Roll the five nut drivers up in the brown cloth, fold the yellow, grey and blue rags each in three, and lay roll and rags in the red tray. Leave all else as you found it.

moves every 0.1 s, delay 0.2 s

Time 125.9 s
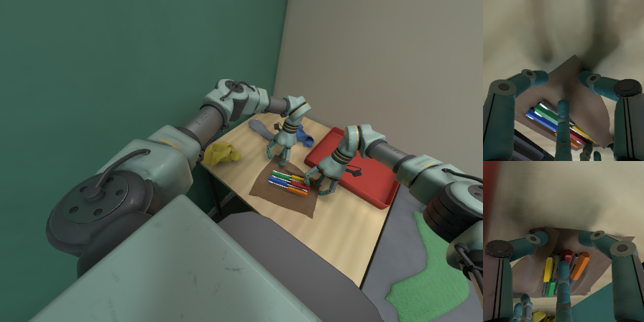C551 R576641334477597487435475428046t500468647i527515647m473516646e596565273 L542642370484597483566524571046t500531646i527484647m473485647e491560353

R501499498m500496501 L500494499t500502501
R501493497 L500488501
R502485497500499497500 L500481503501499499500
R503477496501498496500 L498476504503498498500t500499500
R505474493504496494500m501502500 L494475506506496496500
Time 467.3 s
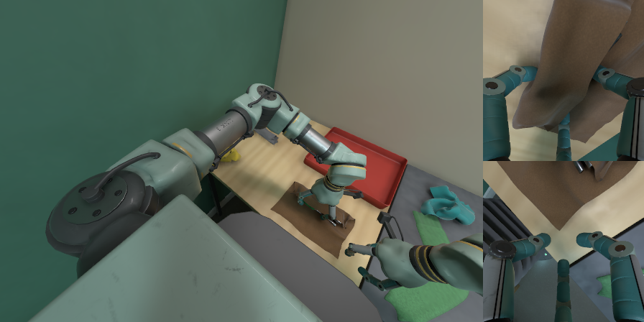C550 R582629268480596519588526461039t500472646i524514647m476514646e637556204 L570644314500600500529500404075t500546646i537479646m458476647e511559343

Lt500496500
Lm502501500
hold
Li499500501
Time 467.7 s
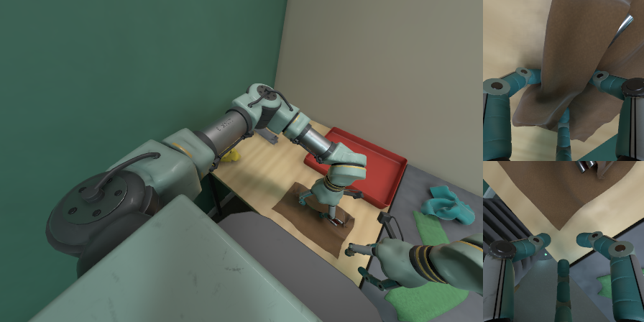C550 R582629268480596519588526461039t500472646i524514647m476514646e637556204 L570643314500600500529500404063t500539646i532482645m462478646e511559343

hold
Lt500500501i500500501m500500501
L498499500t500505501i505497501m496497501
Lt500516501i514491501m490493501
L497499499t500522500i520488500m486491500
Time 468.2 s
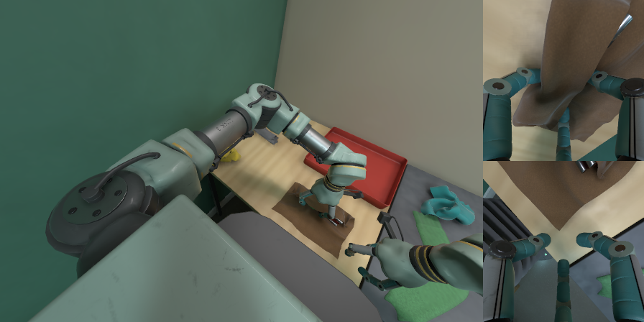C550 R582629268480596519588526461039t500472646i524514647m476514646e637556204 L570644314500600500529500404063t500538646i532482646m462479646e511559343

Li517490499m488493499
L497498498t500510499
hold
L497498498i502499500
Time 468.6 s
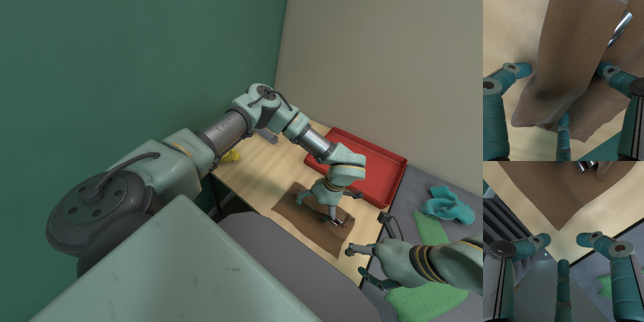C550 R582629268480596519588526461039t500472646i524514647m476514646e637556204 L570644314500600500529500404100t500558647i549472647m450471647e511559344

hold
hold
L498498499
L497498498
